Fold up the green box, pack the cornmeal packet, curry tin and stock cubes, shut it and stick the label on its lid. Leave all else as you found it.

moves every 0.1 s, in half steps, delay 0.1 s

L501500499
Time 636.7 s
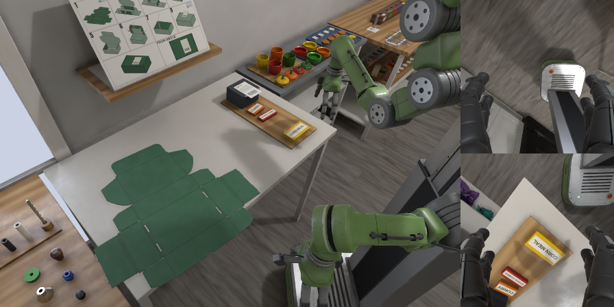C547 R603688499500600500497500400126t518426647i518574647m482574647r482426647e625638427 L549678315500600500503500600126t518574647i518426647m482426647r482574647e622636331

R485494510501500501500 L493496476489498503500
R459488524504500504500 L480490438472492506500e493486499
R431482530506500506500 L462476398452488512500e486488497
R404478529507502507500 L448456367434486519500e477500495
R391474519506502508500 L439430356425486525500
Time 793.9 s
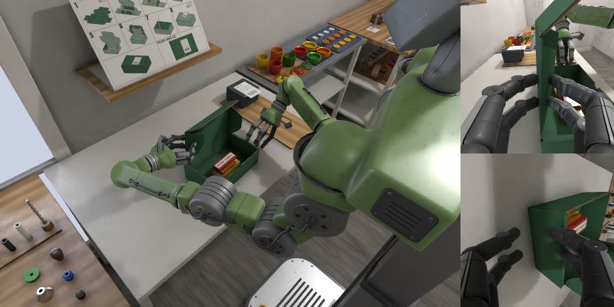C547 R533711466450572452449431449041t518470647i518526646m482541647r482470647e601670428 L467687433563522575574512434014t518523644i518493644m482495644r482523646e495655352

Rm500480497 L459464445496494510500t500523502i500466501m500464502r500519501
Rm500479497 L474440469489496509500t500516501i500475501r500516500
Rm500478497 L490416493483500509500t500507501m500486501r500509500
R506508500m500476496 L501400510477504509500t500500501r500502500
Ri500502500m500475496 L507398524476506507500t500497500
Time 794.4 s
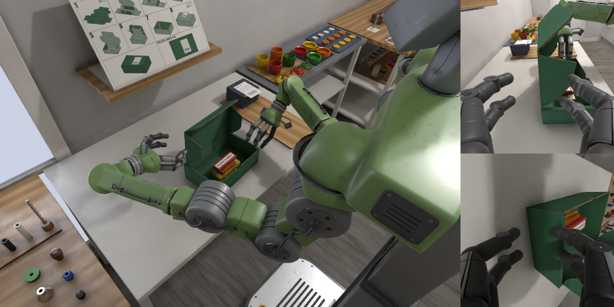C547 R533710466450572452449431449044t518470647i518529647m482538647r482470647e601670428 L459672423558534574575513435074t518548647i518458646m482458646r482543646e495645350

Rm500474495 L513406535479506507500t500496500i500500501
Ri500501500m500475495 L522428552480504506500
Rm500474494 L529450570482502504500t500498500
Rm500474494 L535470587484500504500
Rm500473493 L540480596487500504500
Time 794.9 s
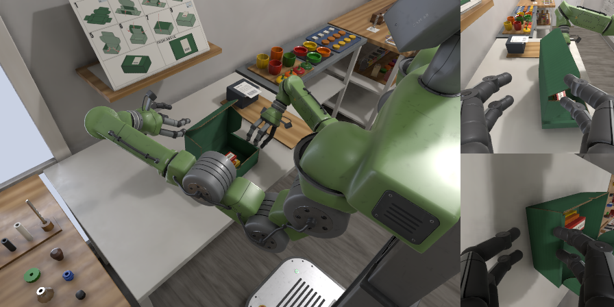C547 R533710466450572452449431449044t518470647i518530646m482535647r482470647e601670428 L464653437558550564573503431070t518543647i518457647m482457647r482543647e494631361

Rm500472493 L543490584487500504500
L546498562490498504500
Ri500501500m500471492 L548508517
Rm500470492 L551518477
L549526459
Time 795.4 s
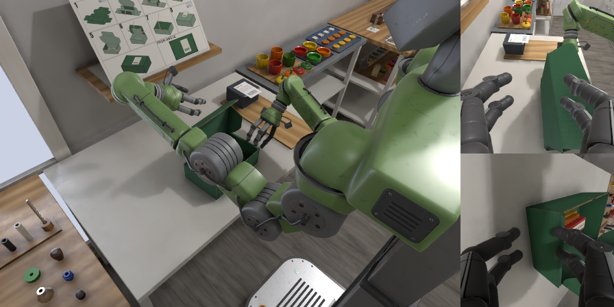C547 R533710466450572452450430449044t518470647i518530646m482535647r482470647e601670428 L476652451556557560573500432070t518543647i518457647m482457647r482543647e501633365

Rm500469491 L548530454501502501500
Rm500484496 L548534454503502503500r500501500
Rm500514504 L548538454503502503500
Rm500521506 L546544456504502504500
Rm500518504 L542550457506502506500
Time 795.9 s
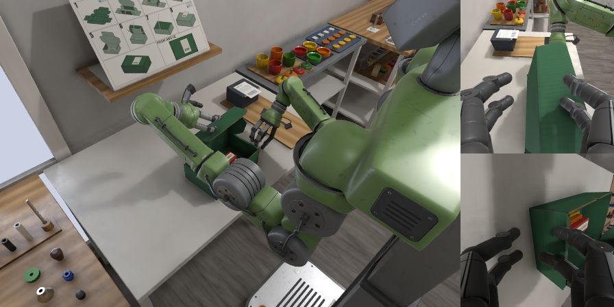C547 R534712466451573452448431449045t518470647i518531646m482512642r482470647e601670428 L487660441555558561573503432070t518543647i518457647m482457647r482542646e512641356

Rm500510502 L535554462509502508500
L532560467510502510500r500502500
L527566473516502515500
L518570479521502521500
L510568487524500527500
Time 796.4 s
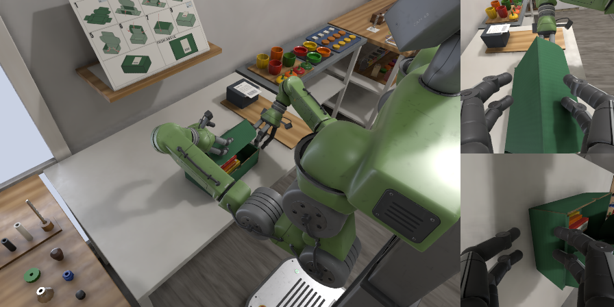C547 R534711466451573452448431449045t518470647i518531646m482530647r482470647e601670428 L496675432550557566572516432070t518543647i518457647m482457647r482545646e526655345

L504562493524500527500r500497501
L504556496517502517500r500496501
L504550496507500507500r500495501
L503530497r500494500
L503510497501500501500
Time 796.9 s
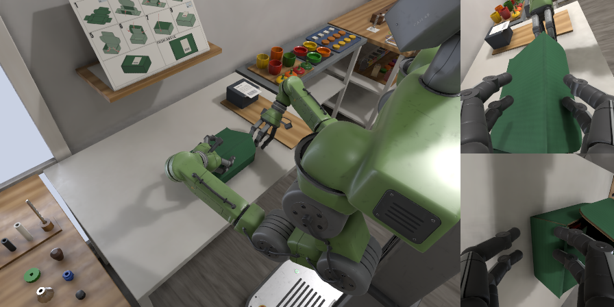C547 R534711466451573452448431449045t518470647i518531646m482530647r482470647e601670428 L498691430540553574567538436070t518543647i518457647m482457647r482545647e535665338

L501500499r500496500
hold
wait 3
R501498499
Lr500498500
hold
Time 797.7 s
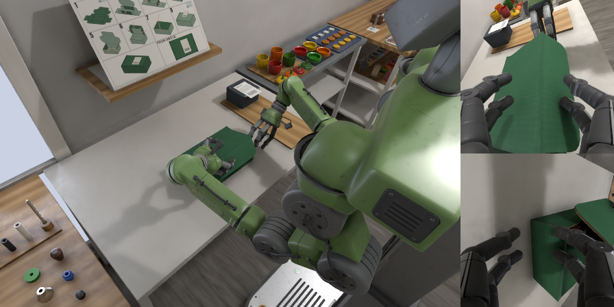C547 R534711466451573452448431449045t518470647i518531646m482530647r482470647e601670428 L498691430540553575567538436070t518543647i518457647m482457647r482542647e535666338

hold
R494480506e496482507 L499490501500502500500
R487464513500502500500 L496480504500504500500
R473470516 L493478504501506501500
R463488512 L494480503
R469502509 L494476506501502501500
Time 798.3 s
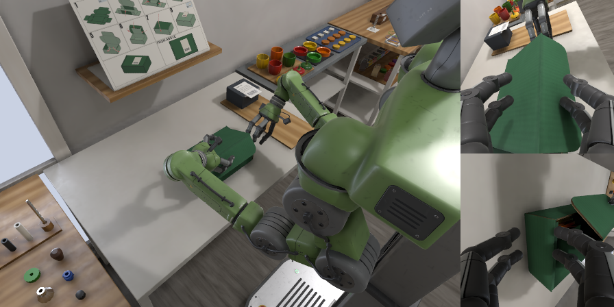C547 R530706469450573452448431450045t518470647i518531646m482530647r482470647e598666432 L497688430543553573565538434070t518543647i518457647m482457647r482542647e532663340

R483516503e493500507 L494478506500502500500r500499499e486506511
R497522500 L494478506
R504520501 L493478507
R506514500 L489482511
Ri500496500m500497500 L485488516r500498500
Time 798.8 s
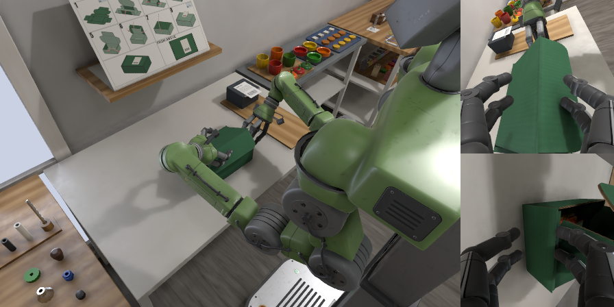C547 R526709470450572452448431450048t518470647i518534646m482533647r482470647e597666433 L496682432543553573565538434070t518543647i518457647m482457647r482544646e530662342

Ri500494500m500495500 L479498521
Ri500493500m500494499 L479508521r500496501
Ri500492500m500493499 L486508514r500494501
Ri500491499m500492499
R503508497i500490499 Lr500492501
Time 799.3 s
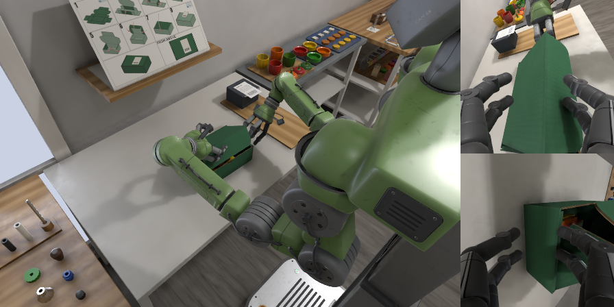C547 R526710470450572452448431450050t518470647i518535647m482534647r482470647e597666433 L491682437544553572564538433070t518543647i518457647m482457647r482546646e524661346

Ri500489499m500492499 Lr500492500
Ri500489499m500492499
Ri500488499m500491499 Lr500493500
Ri500487499
hold
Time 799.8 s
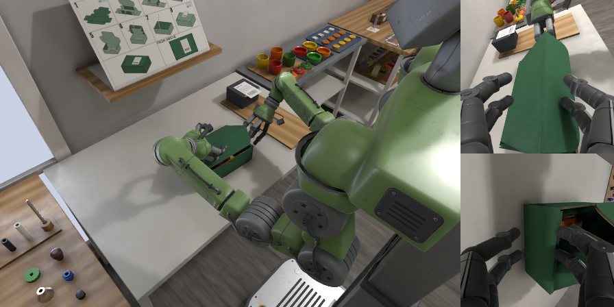C547 R526709470449572452448430450049t518470647i518534647m482532646r482470647e597666433 L491682437544553573564538434070t518543647i518457647m482457647r482543647e524661346

R504514499i500487498m500491499
R504516499i500486498
R504518499
R504518499i500484497m500490499
Lr500496500
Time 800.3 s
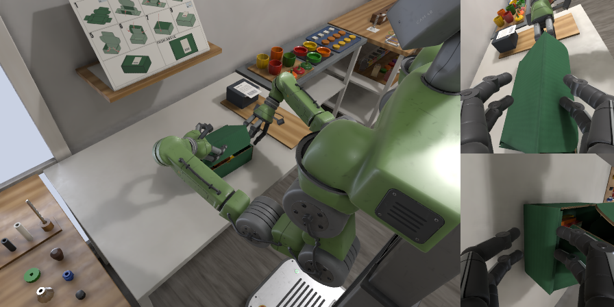C547 R526709470449571452449430450049t518470647i518535647m482533647r482470647e596666434 L491682437544553573564538434070t518543647i518457647m482457647r482542647e524661346

Ri500482497m500489499
Lr500496499
Ri500481496m500488499 Lr500497499
Ri500480496 L499500504
L496502507
Ri500479495m500487498 L493502510
Ri500478495 L490504513
L492504511
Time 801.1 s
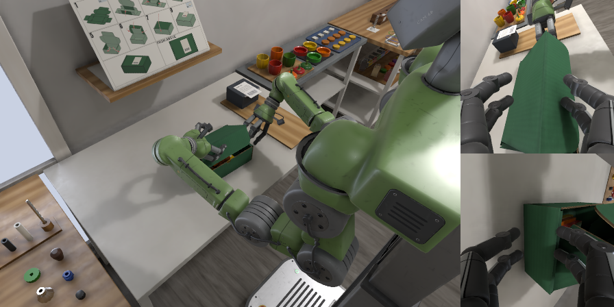C547 R526709470449571452449430450048t518470647i518534647m482532647r482470647e597666434 L490682438544553573564538434070t518543647i518457647m482457647r482544646e523661347

Ri500477495m500487498 L494502506r500494501
Ri500477494
Ri500476494
Rm500487498 Lr500493500
Ri500476494m500487498 L499506504501502501500r500492500
Ri500475494 L500518506500508500500
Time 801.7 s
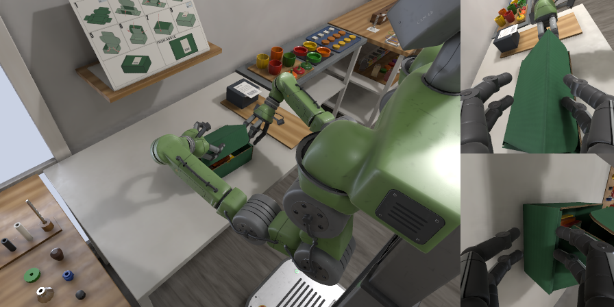C547 R526709470449571452449430450048t518470647i518533647m482531647r482470647e597666434 L489682439544553573564538434070t518543647i518457647m482457647r482545647e522661348

Rm500487498 L501528507499512499500r500492500
Ri500475493 L500528506496510496500
Ri500475493m500488498 L501530501493506496500r500494500
L503528500491502494500
Ri500475493 L504530499491500492500
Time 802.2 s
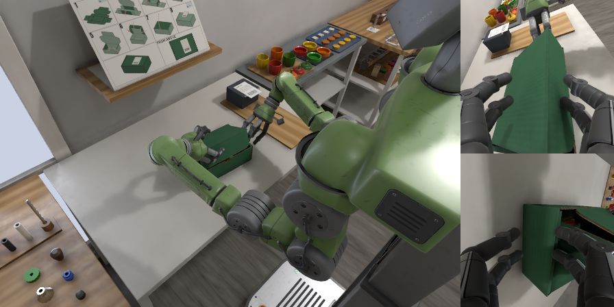C547 R526709470448571452449430450046t518470647i518532647m482530646r482470647e597666434 L490689439551554567560533427070t518543647i518457647m482457647r482542647e518661351

Rm500489498 L503528500491500492500
Ri500474493 L503526500490500493500r500496500
L501516501
Rm500490498 Lm500501500r500497500
hold
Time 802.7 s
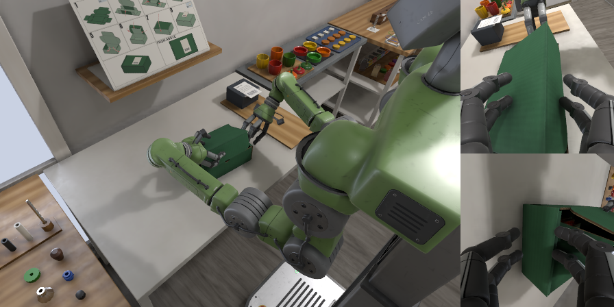C547 R526709470448571452449430450046t518470647i518532646m482529646r482470647e596666434 L490693438554555563562525426070t518543647i518457647m482455646r482541646e517661352

Ri500474493 L501510501
L501510501501500501500m500503501r500498501
Ri500473493m500491499 L503510500506502506500
L504510499511504508500r500499501
R507522499 L504510499514504511500m500504500r500498500
L504508499516504513500
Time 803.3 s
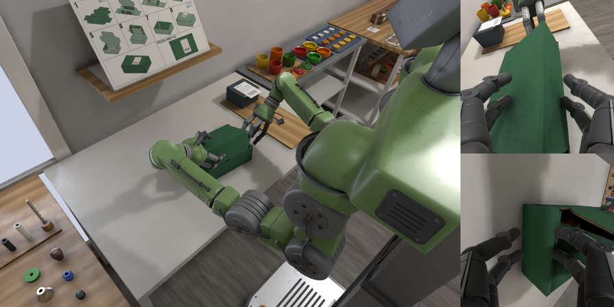C547 R526709470448571452449430450046t518470647i518532647m482529646r482470647e596666434 L491694438552554566559532426070t518543647i518457647m482455647r482543647e519663350

Rm500492499 L503506500514504511500m500505500
Ri500472493 L501506501511504508500
L499508507
Ri500472492m500492499 L494508511
L492508514500500500500r500495500
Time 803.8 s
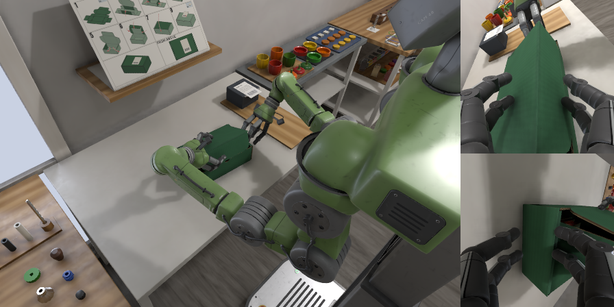C547 R526709470448571452449430451046t518470647i518531647m482529646r482470647e596666434 L491694438550552569555542428070t518543647i518457647m482458647r482544646e520664349

Ri500472492m500493499 L493508513499500499500m500501500
hold
Lm500500499
Ri500471492 Lm500499500
Rm500494499 Lm500499500r500494500
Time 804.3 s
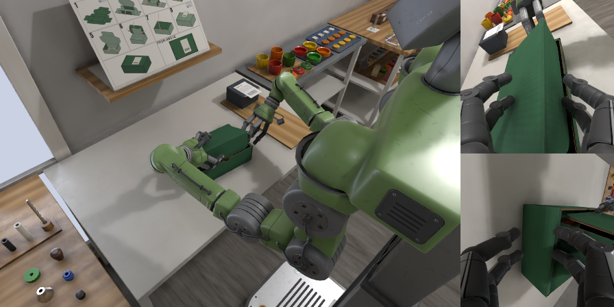C547 R526709470448571452449430451046t518470647i518531647m482529646r482470647e597666434 L490695439551552568555541427070t518543647i518457647m482458647r482544646e519664350

L500502503499500499500m500499500
Ri500471491 L500504503490500493500m500499500
Rm500495500 L499504504484500487500r500494500
L499504501479500485500
L500504497474500480500
L501502490467500476500
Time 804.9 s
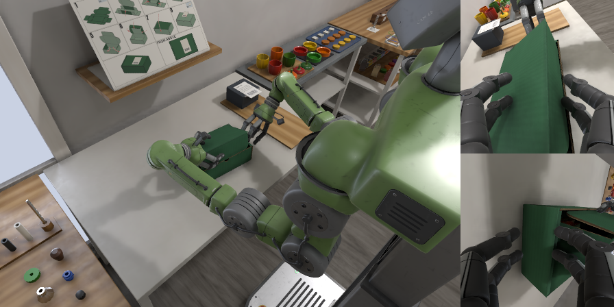C547 R526709470448571452449430451046t518470647i518532647m482530646r482470647e597666434 L490695439556555562558527423070t518543647i518457647m482456646r482543647e514660354

Ri500470491m500495500 L504508484466500475500r500496500
L508516483472500480500m500504500r500502500
Rm500496500 L513526482480500486500r500504500
L514528486487500490500m500506500
Ri500469490 L510524490491500494500m500505500r500503500
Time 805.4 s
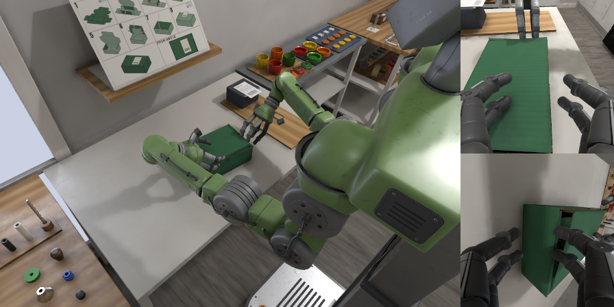C547 R526709470448571452449429451046t518470647i518532647m482530646r482470647e597666434 L492699434566557548560498420070t518543647i518457647m482455647r482541647e511655357

Lm500504500
Lm500505500
hold
Rm500497500
R506508497503504494500t500504500i500488497m500499500r500504500 L501500499t500496500i500504500m500506500r500495500
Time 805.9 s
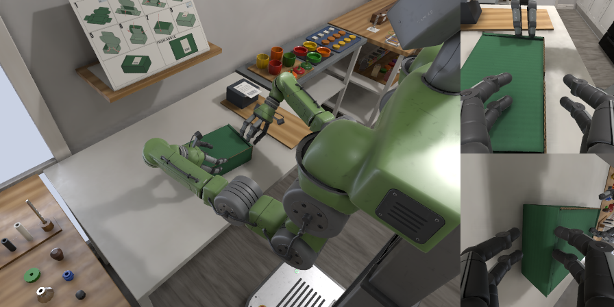C547 R526709470448571452449429451046t518470647i518532647m482530646r482470647e597666434 L492700434567557548560496420070t518543647i518457647m482455646r482543647e511656357

R506474500503516494500t500505500i500496499r500505500 L501476499t500490500i500510500m500511500r500490500
R507444510504528499500t500505500i500499500m500499500r500505500e520500474 L501452501500502500500t500488500i500512500m500512500r500488500
R514426528503538506500t500501500i500500501m500498500r500501500e528500474 L501444504506508506500t500489500i500511500m500512500r500489500
R527434544501546510500t500508498i500488498m500487497r500512497e532502479 L499456507513516513500t500494499i500509498m500509499r500491499
R533444563502554513500t500502500i500497500m500497500r500502500 L494470514524526521500t500499500i500502500m500501500r500499500
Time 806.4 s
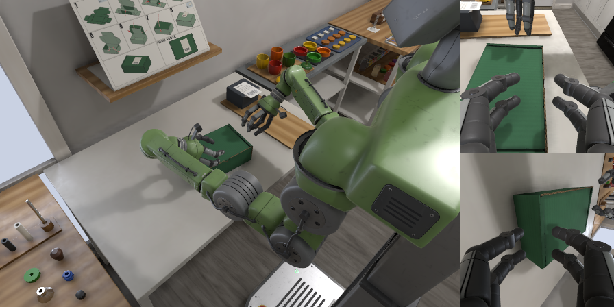C547 R529696477436570470438429467033t518476646i518525646m482526646r482477646e603666428 L492690435567558546555502417042t518529647i518471647m482471646r482529646e510651358

R536454577502560516500t500502500i500498500m500497500r500503500 L490482521530534527500t500498500i500503500m500502500r500498500
R537460582502562518500t500498501i500502501m500501501r500497501 L486488526531536528500t500490498i500513497m500512498r500488497
R537466582502562518500 L486490526533536529500t500499500i500502500m500501500r500498500
R539476583503564517500 L487488524534536531500i500497501m500498501r500503501
R540488585503566517500 L489488523534536531500
